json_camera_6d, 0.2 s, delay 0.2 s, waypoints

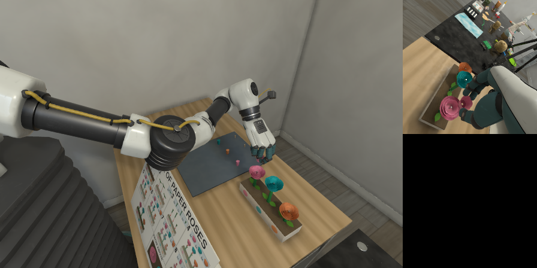R 202 74 652, 4 77 63, 44 56 -71, 22, tips 15 26 124, 24 63 126, 6 63 125, -10 40 65, -21 39 58. Base. Camera 697, -5 -77 -63
{"arm": {"position": [0.202, 0.074, 0.652], "rotation": [0.898, -0.307, 0.316, 0.438, 0.557, -0.705], "gripper": 0.022, "thumb": [0.015, 0.026, 0.124], "index": [0.024, 0.063, 0.126], "middle": [0.006, 0.063, 0.125], "ring": [-0.010, 0.040, 0.065], "little": [-0.021, 0.039, 0.058]}, "base": [0.000, 0.000, 0.000]}

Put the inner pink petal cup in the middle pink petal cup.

{"arm": {"position": [0.203, 0.077, 0.654], "rotation": [0.900, -0.305, 0.312, 0.435, 0.556, -0.709], "gripper": 0.020, "thumb": [0.015, 0.028, 0.124], "index": [0.023, 0.062, 0.126], "middle": [0.006, 0.063, 0.125], "ring": [-0.010, 0.041, 0.064], "little": [-0.021, 0.039, 0.057]}, "base": [0.000, 0.000, -0.001]}
